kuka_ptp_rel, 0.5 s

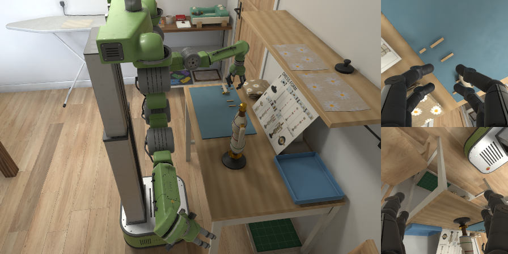R joints 89 -5 83 12 146 144 -91, 178 -568 121, 36 37 -86, -64 76 6, 126, tips 18 -74 147, 18 74 147, -18 74 147, -18 -74 147. L joints 11 10 68 21 40 -124 -4, 573 313 140, -3 6 -100, -82 57 6, 35, tips 19 25 147, 18 -25 146, -18 -25 146, -18 25 146. Torso joints 757. Base. Camera 85 -1042 1049, 11 74 -67, 99 -15 1

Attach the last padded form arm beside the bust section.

R: PTP_REL {A1 0.07, A2 0.10, A3 -0.06, A4 -0.08, A5 -0.01, A6 0.01, A7 -0.09}
L: PTP_REL {A1 14.19, A2 21.43, A3 -21.59, A4 -9.97, A5 -2.38, A6 9.15, A7 7.21}
L: GRIP(35.2)
